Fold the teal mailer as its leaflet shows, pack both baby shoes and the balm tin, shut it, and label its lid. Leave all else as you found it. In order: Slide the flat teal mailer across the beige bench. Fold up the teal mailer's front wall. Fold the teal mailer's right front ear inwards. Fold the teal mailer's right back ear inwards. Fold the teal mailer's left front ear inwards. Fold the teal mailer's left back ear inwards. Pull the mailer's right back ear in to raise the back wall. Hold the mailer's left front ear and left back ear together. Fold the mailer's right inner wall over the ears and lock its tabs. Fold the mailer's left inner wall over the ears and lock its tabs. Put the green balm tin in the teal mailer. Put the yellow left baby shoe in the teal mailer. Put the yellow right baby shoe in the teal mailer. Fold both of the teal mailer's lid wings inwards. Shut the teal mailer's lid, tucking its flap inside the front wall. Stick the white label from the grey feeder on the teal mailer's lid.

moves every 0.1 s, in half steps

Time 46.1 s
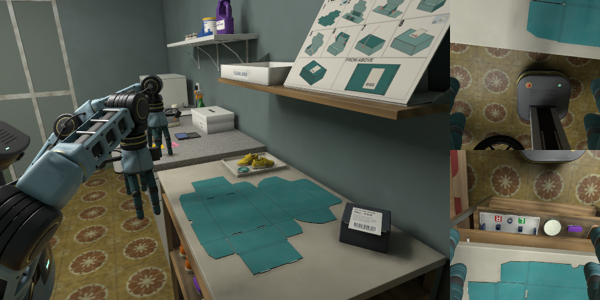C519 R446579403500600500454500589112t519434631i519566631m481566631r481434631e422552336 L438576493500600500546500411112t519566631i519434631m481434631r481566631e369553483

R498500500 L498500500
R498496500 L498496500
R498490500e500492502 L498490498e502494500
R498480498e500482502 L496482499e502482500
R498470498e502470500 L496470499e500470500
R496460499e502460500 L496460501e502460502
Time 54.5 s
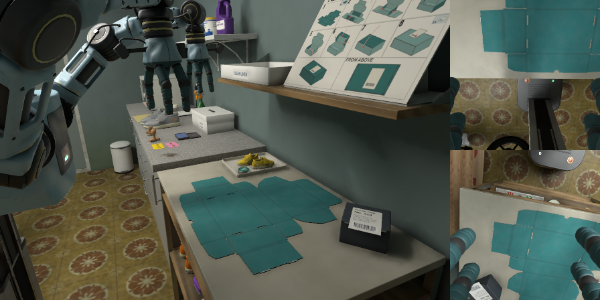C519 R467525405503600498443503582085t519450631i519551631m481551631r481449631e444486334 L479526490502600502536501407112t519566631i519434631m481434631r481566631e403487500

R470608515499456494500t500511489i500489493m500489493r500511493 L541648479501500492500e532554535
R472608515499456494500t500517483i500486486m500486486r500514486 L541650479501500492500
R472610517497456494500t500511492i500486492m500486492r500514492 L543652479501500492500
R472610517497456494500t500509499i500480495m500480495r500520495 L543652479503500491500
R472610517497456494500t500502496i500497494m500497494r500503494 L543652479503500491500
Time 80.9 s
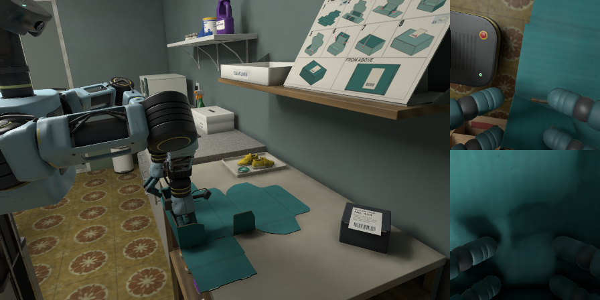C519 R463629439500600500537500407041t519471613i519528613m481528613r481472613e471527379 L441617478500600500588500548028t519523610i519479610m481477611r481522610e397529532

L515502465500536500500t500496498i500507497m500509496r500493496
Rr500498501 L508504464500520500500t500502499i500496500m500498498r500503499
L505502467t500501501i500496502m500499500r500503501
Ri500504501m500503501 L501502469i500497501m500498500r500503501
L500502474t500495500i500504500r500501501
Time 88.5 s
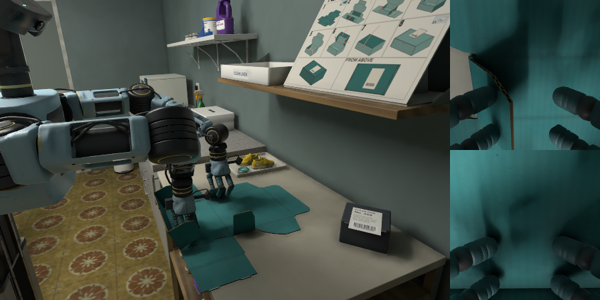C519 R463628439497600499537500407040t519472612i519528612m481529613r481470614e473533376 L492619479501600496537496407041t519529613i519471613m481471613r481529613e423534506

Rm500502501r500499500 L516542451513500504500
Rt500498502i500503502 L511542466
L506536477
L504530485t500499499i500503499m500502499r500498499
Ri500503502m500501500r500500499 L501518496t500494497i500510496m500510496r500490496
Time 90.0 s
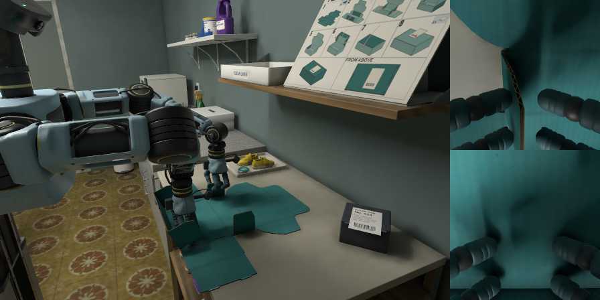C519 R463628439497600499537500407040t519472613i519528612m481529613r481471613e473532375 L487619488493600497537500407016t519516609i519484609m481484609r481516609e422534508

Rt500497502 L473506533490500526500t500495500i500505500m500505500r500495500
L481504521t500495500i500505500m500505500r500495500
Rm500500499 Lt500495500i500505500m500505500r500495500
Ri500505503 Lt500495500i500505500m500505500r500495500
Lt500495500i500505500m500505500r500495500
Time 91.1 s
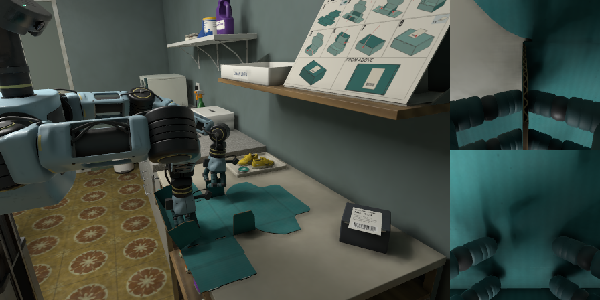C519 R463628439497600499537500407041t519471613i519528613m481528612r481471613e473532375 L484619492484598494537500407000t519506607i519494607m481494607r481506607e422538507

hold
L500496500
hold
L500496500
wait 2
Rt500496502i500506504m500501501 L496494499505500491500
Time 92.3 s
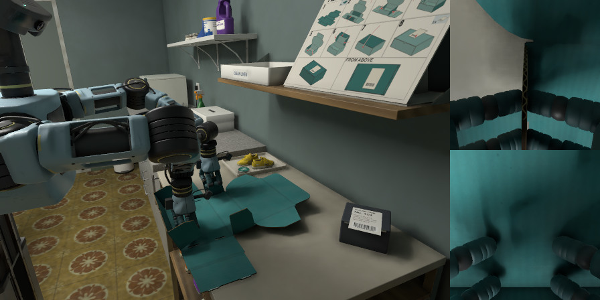C519 R463628439497600499537500407041t519471613i519528613m481529613r481471613e473532375 L482618492506600503537501407000t519506607i519494608m481494607r481506607e415529517

L471494486522500446500e453480546
R499504496t500501498i500501499m500497497r500503497 L471496484521500444500e453504546
R503478493t500503497i500498498 L471500484523500444500e463516536
R507444491 L471502484523502442500
R509408491t500503498i500497498m500498498r500502499 L471504486523502444500
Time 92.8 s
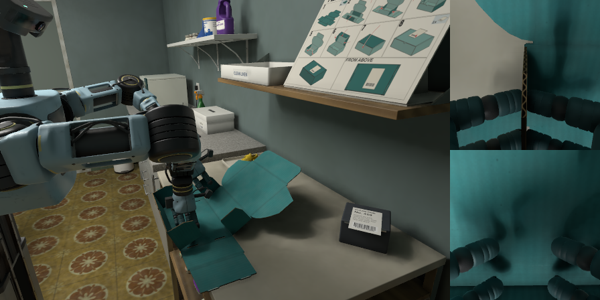C519 R464626439497600499537500407037t519474611i519527611m481526611r481474610e473531374 L477617490543589518538501407000t519506607i519494608m481494607r481505607e407528525

R511392490t500504499i500494498m500494498r500506498 L473506486520502446500
R524392488498500502500t500510494i500484491m500484491r500516491 L482504489514500461500i500519480m500519482r500482483
R542402485t500503498i500496498m500496498r500504498e496456464
R570426481495500507500t500497501i500504501m500505502r500495502e498474472
R592450479495500509500
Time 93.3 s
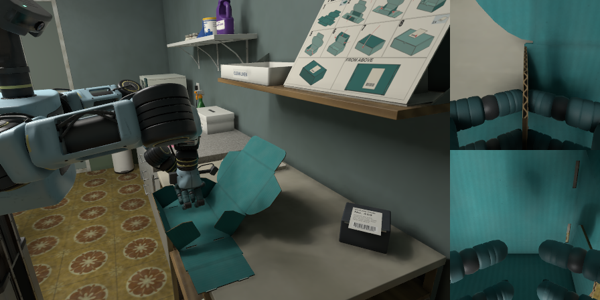C519 R470605436495600499537500407024t519479608i519519608m481519607r481481607e472521366 L474617488562574524537500407000t519506607i519494608m481494607r481505607e405532527

R608470477494500513500m500506502
R612478476496500513500
R606482477496500511500t500499500m500501500
R596484478495500509500
R578486483495500507500
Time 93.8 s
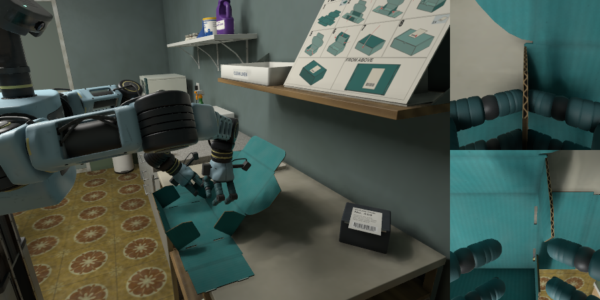C519 R492600432486599495537501407033t519475609i519524609m481525609r481476610e473524365 L474617488562574525537500407000t519506607i519494608m481494607r481505607e405532527

R561490486497500505500
R537494490498500502500
hold
R506498497
hold
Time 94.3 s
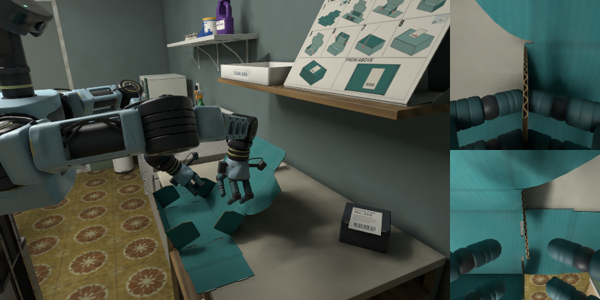C519 R500599430484598494537500407033t519475609i519524609m481525609r481476610e473526368 L474617488562574525537500407000t519506607i519494608m481494607r481505607e405532527

Li500519479r500483484
hold
hold
hold
R497500496
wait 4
R487536494t500502499i500497499m500497499r500503499
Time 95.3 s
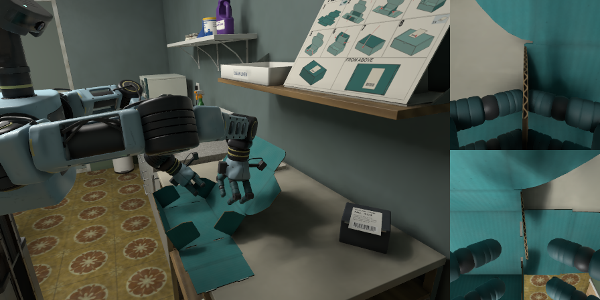C519 R500599430484598494537500407033t519475609i519524609m481525609r481476610e473526368 L474617488562574525537500407000t519506607i519494608m481494607r481506607e405532527

R476572490500502500500t500507497i500490495m500490495r500510495
R474584490t500505500i500495500m500495500r500505500
R480570491t500504501i500496501m500496501r500504501
R487552494t500504501i500497502m500497502r500503502
R491544495t500504501i500496501m500496501r500504501 Lt500487488i500519478m500518483r500483485
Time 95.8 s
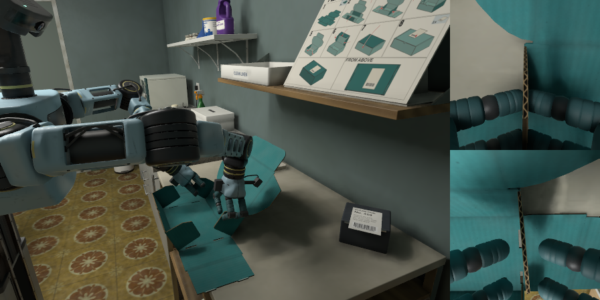C519 R496612428484598494536500407019t519482609i519517609m481518609r481483609e474532367 L474617488562574525537500407000t519506607i519494608m481494607r481506607e405532527

R493530497t500505500i500495500m500495500r500505500
Rt500505500i500495500m500495500r500505500
R498504498t500505500i500495500m500495500r500505500
Rt500505500i500495500m500495500r500505500
Rt500505500i500495500m500495500r500505500
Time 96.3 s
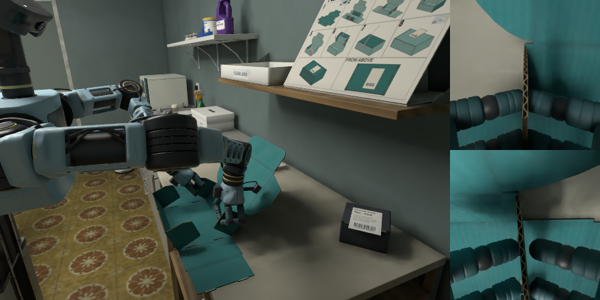C519 R496616428484598494536500407004t519490609i519510609m481511609r481490609e474534367 L474617488563574525537500407000t519506607i519494608m481494607r481506607e405532527

Rt500505500i500495500m500495500r500505500 Lt500490491i500516483m500515488r500486489
Rt500501499i500498499m500498499r500502499 Lt500496497i500506495m500505496r500495497
Rt500507494i500491492m500490492r500509492 Lt500501500i500499500m500499500r500501500
Rt500512488i500484483m500483482r500516483 Lt500503500i500497500m500497500r500503500
Rt500514486i500481479m500480478r500519479 L498502502t500505500i500495500m500496500r500505500
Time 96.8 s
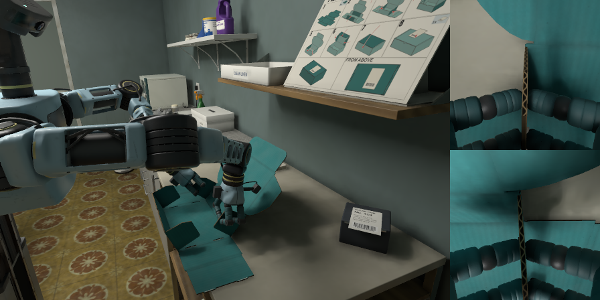C519 R496616428484598494536500407000t519493608i519506607m481507607r481494607e474534367 L475617488563574525537500407001t519508608i519491609m481491607r481508607e405533527

Ri500482481m500481481r500518482 L498502502502500498500t500516500i500483500m500483501r500518501
Rt500512489i500482482m500482483r500517484 Lt500517501i500483501m500481502r500518502
Lt500512501i500488501m500488501r500513502
Lt500504501m500495501r500505501
hold
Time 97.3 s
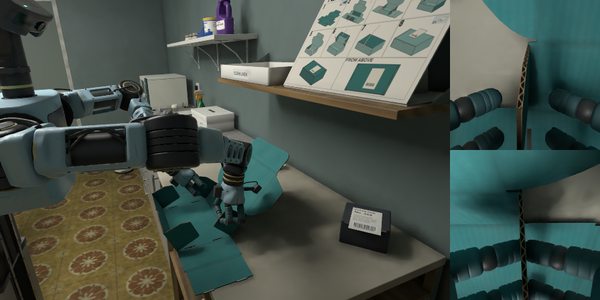C519 R496616428483598494536500407000t519493607i519505607m481507606r481495606e474534367 L475617488563573525537500407034t519525609i519475609m481475609r481525609e405533527

hold
R498502498
R498504498
R498506498
L493494497
R494504499503500491500e500490498 L474474490
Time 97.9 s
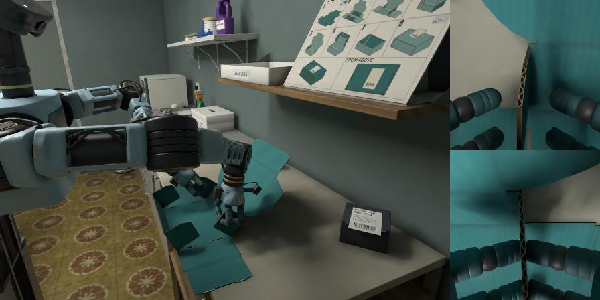C519 R496617428483598494536500407000t519493607i519505607m481507606r481495606e474534367 L474617488563573525537500407034t519525609i519475610m481475610r481525609e405533527

R491504497506500485500 L454450481498496500500
R487504496509500478500 L444434477487480506500
R487506494508500476500 L446434476474460514500
R487506494510500476500 L456442481457438521500
R487506494510500476500 L467454485446420527500e490484504
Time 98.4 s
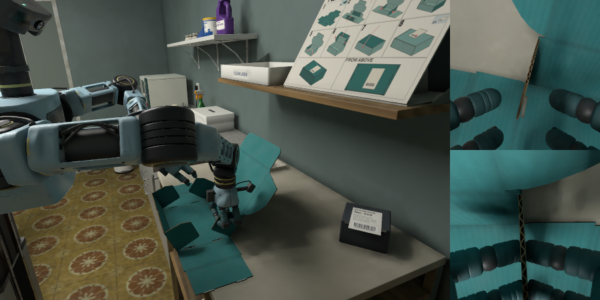C519 R494617428497600499536500407000t519493607i519505607m481507606r481495606e474530363 L464605484552581526557489419034t519525609i519475610m481475610r481525609e401528529

R487506494510500476500t500513488i500482481r500517485 L474462488438410532500
R487506494508500476500e497480482 L476464490436404533500
R489506494508500476500 L476466490436402533500
R489504496509500478500 L478470491442400528500
R493504497507500483500 L483482495453394522500
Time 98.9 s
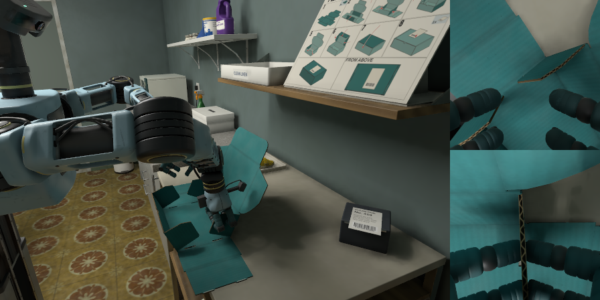C519 R493618427513599505536500407000t519493607i519505607m481507606r481495606e473526359 L459599482519598511597483481034t519525609i519475610m481475610r481525609e398527531

R498502498 L491490495466388518500
L496498499478384516500e515504492
L498502498482384513500
L498504500484384513500
L496506501485382510500
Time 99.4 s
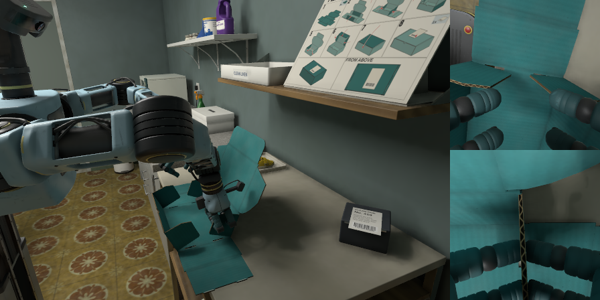C519 R493618427515599506536500407000t519493607i519505607m481507606r481495606e473525358 L458599482503600503580496560034t519525609i519475610m481475610r481525609e399529530

L494508501489382506500
Rm500482484r500517486 L492512499494382499500
L493512497497382494500e493500505
L493514497499380492500
L495514495498380490500
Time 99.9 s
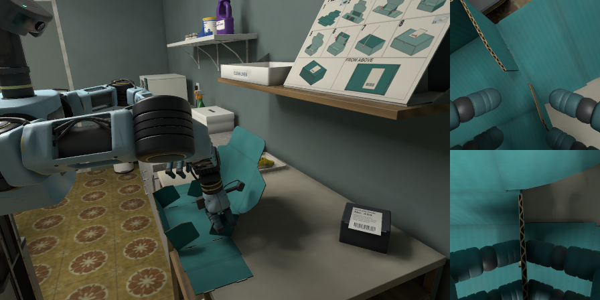C519 R493618427515599506536500407000t519493607i519505607m481507606r481495606e473525358 L457601482504600501508499600034t519525609i519475610m481475610r481525609e398530531

L493514495499386492500
L495508497499418494500
hold
L498500498500484498500
hold
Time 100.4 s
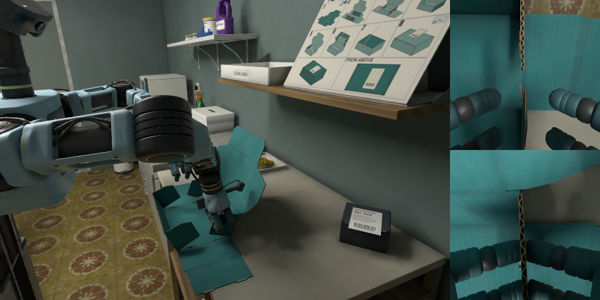C519 R493618427515599506536500407000t519493607i519505607m481507606r481495606e473525358 L456603482506600503464500593034t519525609i519475610m481475610r481525609e398531531

hold
hold
Rt500512488i500483481m500483485r500516488 L502534500497502507500t500498499i500502499m500502499r500497499
L506568499494502513500t500495498i500508497m500508497r500492497
Rt500512489i500484482m500484487r500515489 L506594499494502513500t500495500i500505500m500505500r500495500
L506594497497500509500t500496501i500505501m500505501r500496501
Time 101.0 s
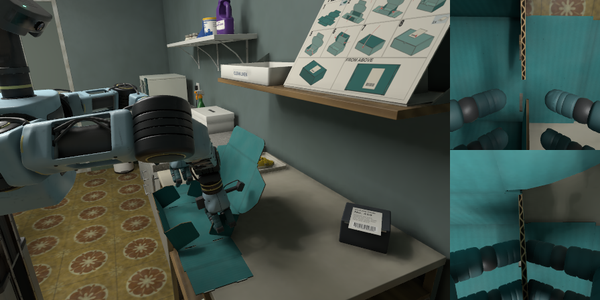C519 R493618427515599506536500407000t519493607i519505607m481507606r481495606e473525358 L457611482501600500464500593025t519521608i519480608m481480608r481520608e401535530

R500500500i500484483 L505578491t500496501i500504501m500504501r500496501e527530479
Rt500511489r500514490 L506558487t500495500i500505500m500505500r500496500
L506534485t500495500i500505500m500505500r500495500
L504516487t500495500i500505500m500505500r500495500
L501504492t500495500i500505500m500505500r500495500
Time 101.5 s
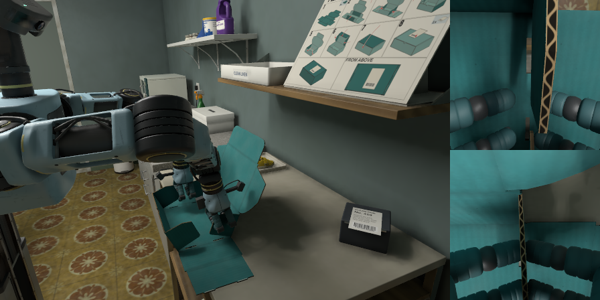C519 R493618427515599506536500407000t519493607i519505607m481507607r481494607e473525358 L458623479499600500464500593012t519514609i519486609m481486609r481514609e405540526

Lt500495500i500505500m500505500r500495500
Lt500495500i500505500m500505500r500495500
R498502498 Lt500495500i500505500m500505500r500495500
R493504497504500487500e500508490 L500506498t500495500i500505500m500505500r500495500
R489508494510500474500e500514478 L500512498t500498498i500503498m500503498r500497498
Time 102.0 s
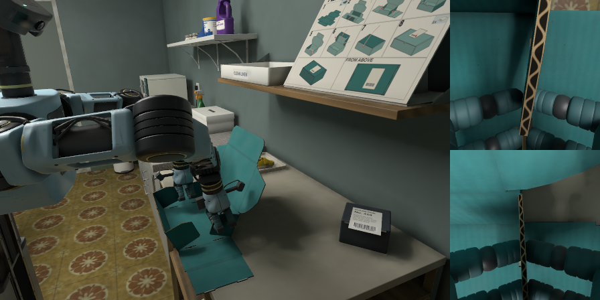C519 R493618427516598506536500407000t519493607i519505607m481507607r481494607e473525358 L458623479500600500464500593000t519507610i519492610m481492610r481508609e405540526

R485512492514500459500e500520474 L499522496t500494493i500511490m500510490r500490491
R480516491519500452500e499536470 L499526494t500490489i500517483m500517483r500484484
R481518493519500452500e500544476 L499528496t500489490i500518483m500518481r500483482
R483518495519500456500m500485488r500514491e501544480 L500524498t500490493i500517486m500517483r500484484
R491514497513500469500e501528494 L500520502t500491495i500516487
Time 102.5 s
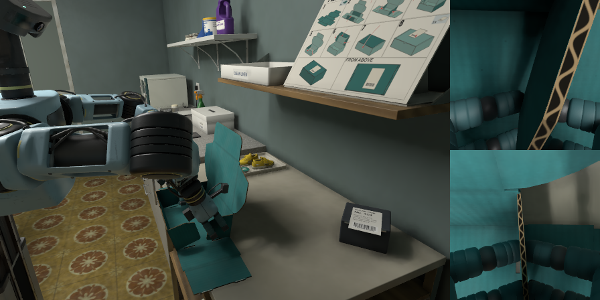C519 R490620426543589516536499407000t519493607i519505607m481507606r481495606e473531352 L459627477499600500464500593000t518506605i519493606m481493608r481506607e407543525

R500510502509500480500e501518496 Lm500518482
R505506503e500510502 L500510510500498498500
R509506505501500494500m500485489r500513492 L500508510
R509506503501500496500 L500512510
L499516508
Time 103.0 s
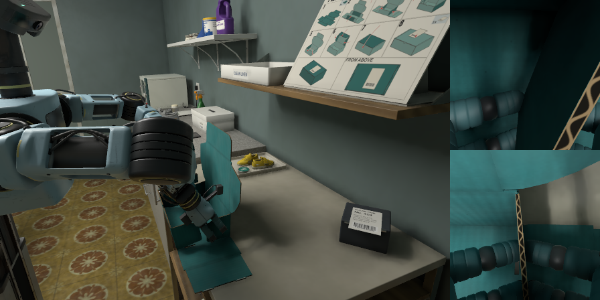C519 R490621426549585519537499407000t519492607i519505607m481507606r481495606e473532353 L459629477499600500464500593000t518506606i519493607m481493609r481506607e408543524

R506504499 L499518506
Li500517486m500518480
hold
hold
hold
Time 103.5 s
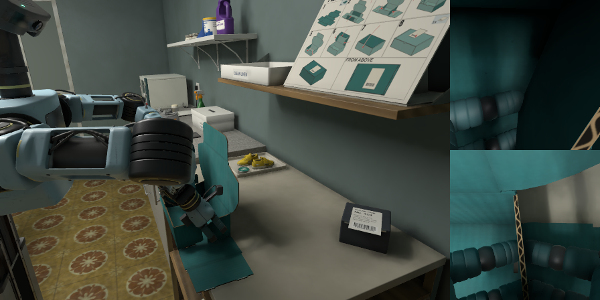C519 R490621426549585520538499407000t519492607i519504607m481507607r481495606e473533353 L460630477499600500464499593000t518506606i519493607m481492608r481506607e408544524

R500500502500500500500
hold
hold
Lt500491496
R498500502500500500500
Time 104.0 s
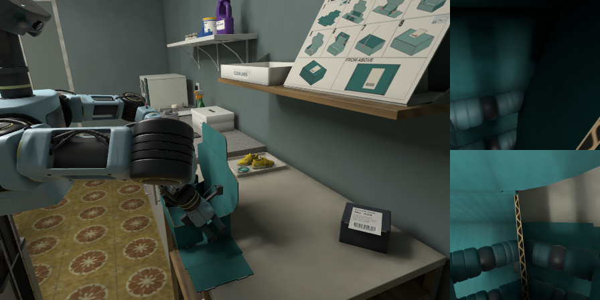C519 R490621426549585519538499408000t519492607i519504607m481507607r481495607e473533353 L460630477499600500464499593000t518506606i519493607m481492608r481506607e408544524

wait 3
R498500502500500500500 Li500518484m500519479r500484486
Rt500511489
Ri500486484m500485487
hold
Rt500510489i500487484m500486487
Rt500506494i500492491m500491493r500507495
Rt500499500i500500499m500500499r500500499
Rt500497500i500503500m500503500r500497500
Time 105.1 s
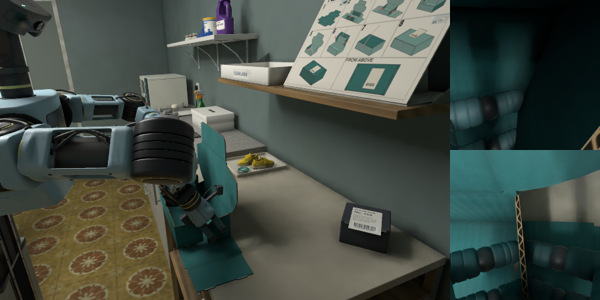C519 R490622427548586519539499408000t519491607i519505606m481508607r481494607e473533353 L460630477499600500464499593000t518506607i519493608m481492608r481506607e408544524

Rt500495500i500505500m500505500r500495500
Rt500491501i500512501m500509501r500489501
Rt500482505i500521505m500519504r500479504
Rt500485506i500518506m500517505r500482506
Rm500511504r500488504 Li500518483r500485487
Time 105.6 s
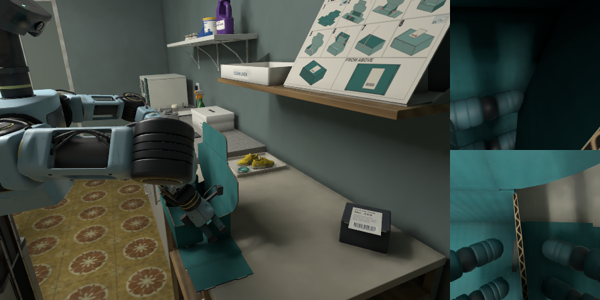C519 R490622427548585519539499408033t519474611i519523611m481524611r481476611e473533353 L460630477500600500464500593000t518506607i519493608m481493607r481506606e407544524

Rt500498502r500495502
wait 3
Rt500499500
hold
R491484497502502498500
R478456489504504497500
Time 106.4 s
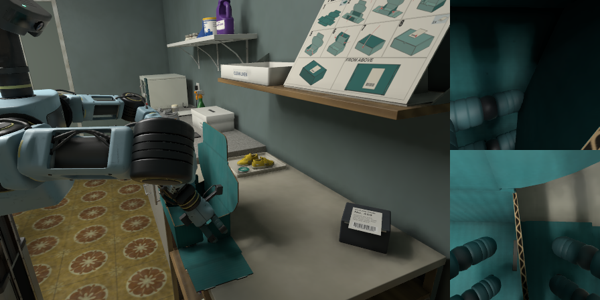C519 R489620426549585520538499408041t519471613i519528613m481528613r481472613e473533353 L460630478500600500464500593000t518506607i519493608m481493607r481506606e407544524

R464428477506510501500 Lm500518481r500485489
R452416463509522509500
R450422455517542519500
R455442448527570532500e478486429
R465460445535592543500e474500427
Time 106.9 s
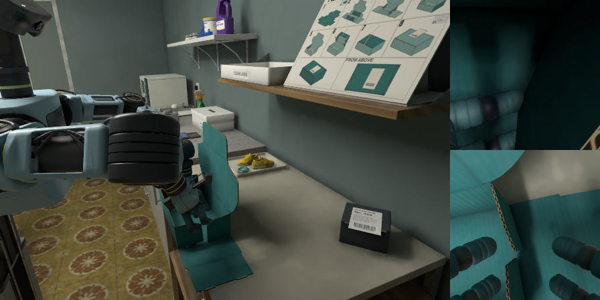C519 R481606418544588518512514402041t519471613i519528613m481528613r481472613e470527341 L460630478500600500464500593000t518506607i519493608m481493607r481506606e407544524

R470474442541604550500e467512418
R472480438543608552500e456518406
R471484436545610554500e445520399
R476488437543612552500e437524399 Li500518482
R480494438541612554500e430524408
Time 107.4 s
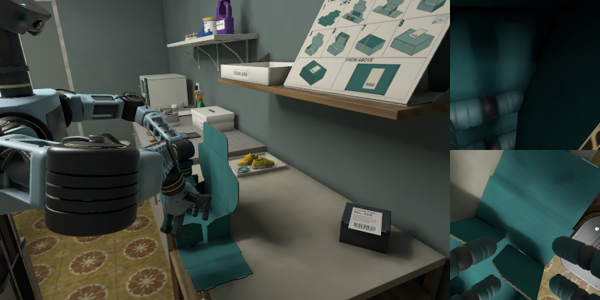C519 R475602405524595520434532431041t519471613i519528613m481528613r481472613e461530322 L460630477500600500464500593000t518506607i519493608m481493607r481506606e407543524

R485502444533610555500e437524425
R492506451526610559500e449518447
R497514456516610562500e464512465
R500520460512610565500e469510473
R502524459513610567500
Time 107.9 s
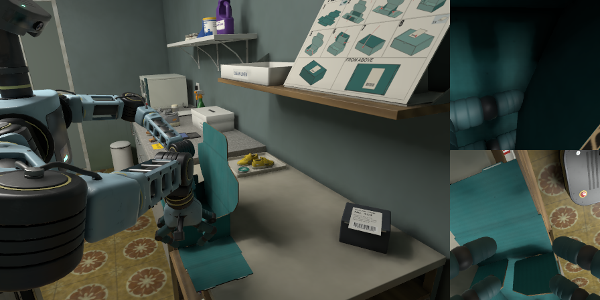C519 R473605395501596526400500505041t519471613i519528613m481528613r481472613e450534310 L460630478500600500464500593000t518506607i519493608m481493607r481506606e407544524

R504526459513610567500
R504528459513608567500
R505528459512608565500
R505532459512604563500
R505540459512596559500
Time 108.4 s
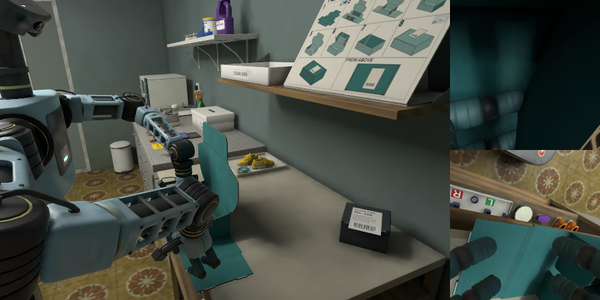C519 R474611386483589543442456568041t519471613i519528613m481528613r481472613e442537304 L460630477500600500464500593000t518506607i519493608m481493607r481506606e407544524

R504552463512574549500 Li500518481
R505564471511546531500
R505562479508520515500
R502542489
hold
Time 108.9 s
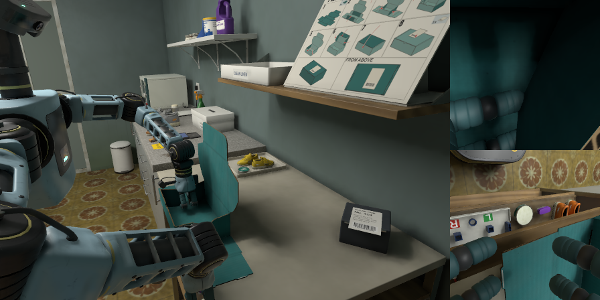C519 R475622381479582553471443577041t519471613i519528613m481528613r481472613e440539303 L460630477500600500464500593000t518506607i519493607m481493607r481506606e407544524

hold
Lr500486490
R498498502500500500500
hold
hold
R495526507
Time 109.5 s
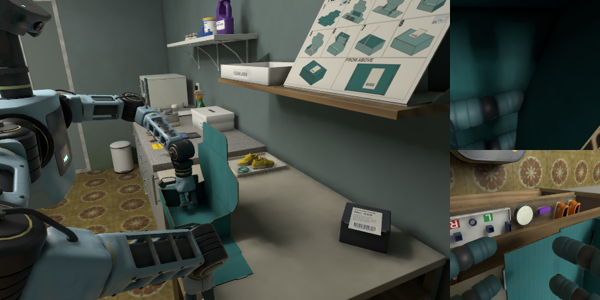C519 R475622381479582553471443577041t519471613i519528613m481528613r481472613e440539303 L460630477500600500464500593000t518506607i519493607m481493607r481506606e407544524

R492550513 L495510507
R488552526
R486534537e529504520 L495512507
R482512541e525500518
R482496541 Lt501492496i500518480
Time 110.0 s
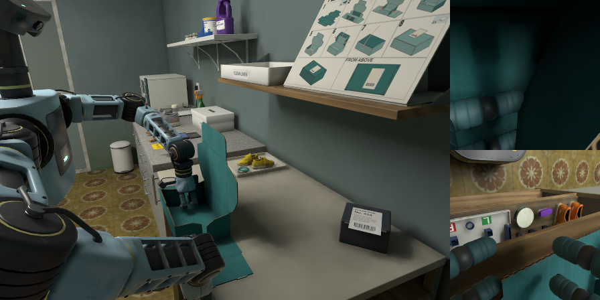C519 R473629386479582553471443577041t519471613i519528613m481528613r481472613e446541307 L460630478500600500464500593000t518506607i519493607m481493607r481506606e407544524

R486476529
R491454520
R494428515
R493410519
R487400532498500498500
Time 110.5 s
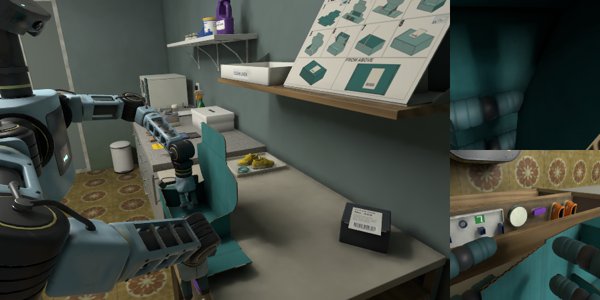C519 R471620390480582553471443577041t519471613i519528613m481528613r481471613e444539306 L460630478499600500464500593000t519506607i519493607m481493607r481506606e407544524

R483400543493500497500
R481408556489500496500
R481422560487500494500 Lt500491495r500486491
R487448547489500496500
hold
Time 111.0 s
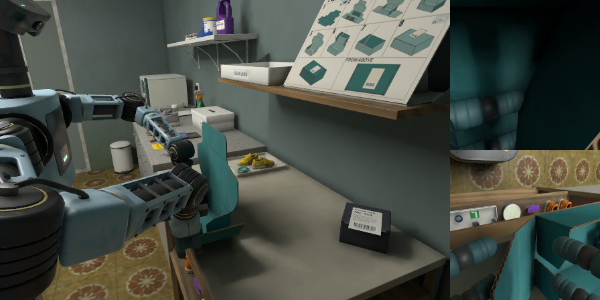C519 R468602400483586547469449581041t519471613i519528613m481528613r481471613e446536307 L460630478500600500464500593000t519506608i519493607m481493607r481506606e407544524

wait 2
R498498502r500501500
hold
Rr500501499
hold
R499498506
hold
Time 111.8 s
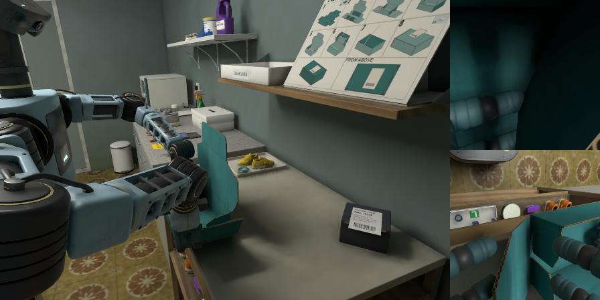C519 R468601401483587547469450581041t519471613i519528613m481528613r481471613e447535308 L460630478500600500464500593000t519506608i519493607m481493607r481506606e407544524

hold
hold
hold
R519506505498500498500
R542512507496500499500
R559510517494500499500e542488536 Lt500491494i500518479r500486492e500504500
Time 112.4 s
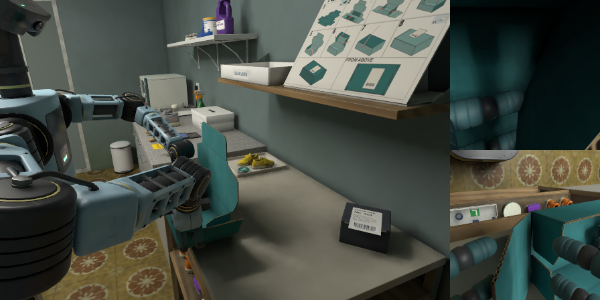C519 R471602401483587546469451581041t519471613i519528613m481528613r481471613e449535309 L460630478500600500464500593000t519506608i519493607m481493607r481506606e407544524

R561502527494500499500
R542480546491500495500
R514462565491500495500 L497510505
R489452581489500494500
R472452592489500494500
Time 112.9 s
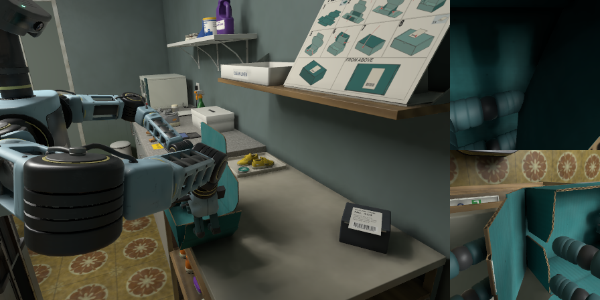C519 R478598410484590541468456584041t519471613i519528613m481528613r481472613e459531319 L460630478500600500464500593000t519506607i519493607m481493607r481506607e407544524

R465462595489500496500t500501499
R464474591489500496500
R474486565
hold
hold
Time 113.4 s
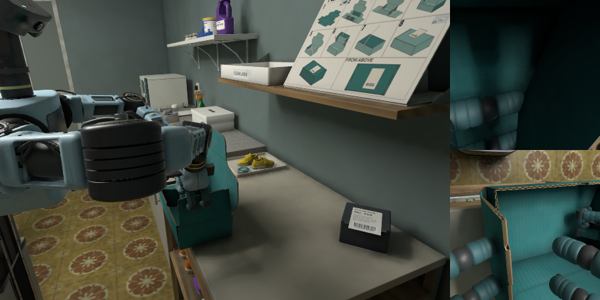C519 R473593426487593535467463587041t519472612i519528613m481528613r481472612e467527333 L460630478500600500464500593000t519506607i519493607m481493607r481506607e407544524

Rr500499500
hold
hold
R487502531507498503500t500499500
R477506556515496506500e515506530
